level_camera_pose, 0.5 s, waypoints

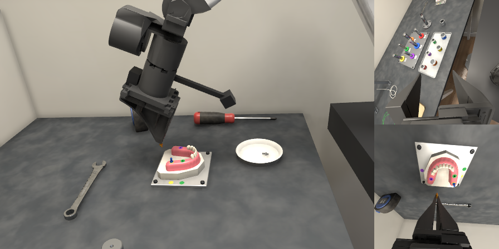R -80 301 547, -43 90 8, -18 0 -98, 3. L 158 164 -124, -45 70 55, 89 34 30, 75. Camera 370, -4 45 89, 100 9 0
R480575387457590508482500402003 L539541219455570555589534530075

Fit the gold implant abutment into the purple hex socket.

R490576389441579513479500402000
